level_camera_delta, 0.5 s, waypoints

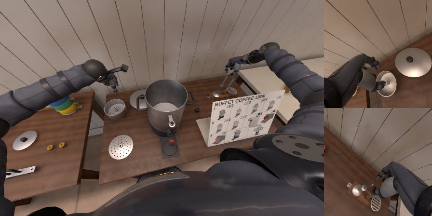R 439 458 590, 0 100 1, -33 -1 94, 8, tips 16 29 123, 16 61 123, 6 44 73, -10 40 65, -21 39 59. L -261 442 438, 0 100 0, 31 0 -95, 42, tips 15 -18 125, 24 -75 125, 6 -75 125, -10 -41 66, -21 -39 60. Base. Camera 1428, 0 83 56, 100 0 0

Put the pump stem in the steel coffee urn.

R500500500500500500509t499494501i499507502m500500502r500499501l501500501 L424603498501498500499t500500500i500500500m500500500r500500500l500500499
